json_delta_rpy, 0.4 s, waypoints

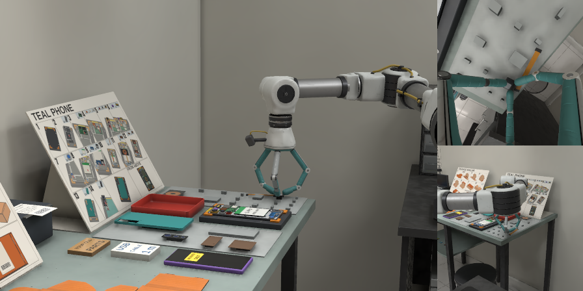R 524 -335 -11, 0 0 -100, 7 -100 0, 19, tips 0 -14 166, 14 8 167, -15 8 167. Base. Camera 153 1343 476, 30 -93 -19, -95 -30 0

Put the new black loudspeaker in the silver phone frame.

{"arm": {"position": {"x": -1.3, "y": 6.4, "z": 17.3}, "grip": 0.02, "thumb": {"thumb_x": 0.0, "thumb_y": 5.6, "thumb_z": -2.6}, "index": {"index_x": -8.9, "index_y": -4.3, "index_z": -4.2}, "middle": {"middle_x": 8.1, "middle_y": -4.2, "middle_z": -3.9}}, "base": {"forward": -0.1, "left": 0.1, "turn_left": 0.0}}
